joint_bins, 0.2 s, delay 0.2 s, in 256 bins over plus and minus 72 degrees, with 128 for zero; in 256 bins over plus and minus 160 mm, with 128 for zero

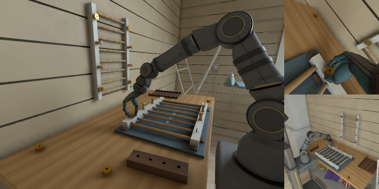R joints 28 23 22 99 3 32 -22, 539 -46 61, -14 -2 -99, 97 18 -15, 19, tips 11 23 104, 20 55 105, 5 54 105. Torso joints 494. Base. Camera 216 474 309, 45 -86 -24, -89 -46 0

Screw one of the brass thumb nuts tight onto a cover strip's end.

106 130 109 125 110 138 181 12 128 128 128 128 128 128 128 128 128 128 128 128 128
